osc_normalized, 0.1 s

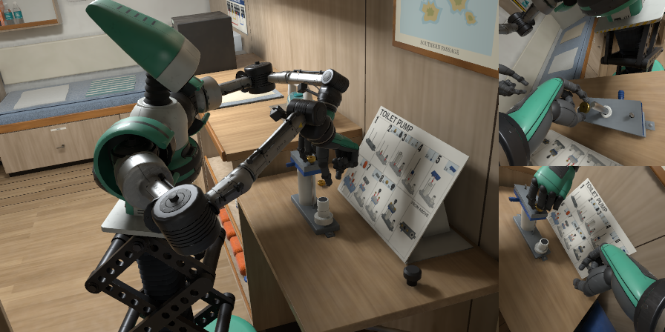R 489 -142 1043, 0 -1 -100, 65 76 -1, 10, tips 15 29 124, 15 65 125, 7 43 74, -10 40 66, -22 39 59. L 442 93 991, -1 0 -100, 58 82 -1, 3, tips 4 -35 124, 27 -61 125, 7 -45 70, -10 -42 62, -21 -41 56. Base. Camera 434 -1132 1550, -13 90 -42, 99 9 -10

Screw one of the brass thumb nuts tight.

[0.000, 0.000, 0.000, 0.000, 0.000, 0.000, 0.80, 0.000, 0.000, 0.000, 0.000, 0.000, 0.000, 0.000, 0.000, 0.000, 0.000, 0.000, 0.000, 0.000, 0.000, 0.000, 0.000, 0.000, 0.000, 0.000, 0.000, 0.000, 0.97, -0.016, 0.010, 0.000, 0.012, -0.011, 0.000, 0.000, 0.000, 0.000, 0.000, 0.000, 0.000, 0.000, 0.000, 0.000, 0.000, 0.000, 0.000]
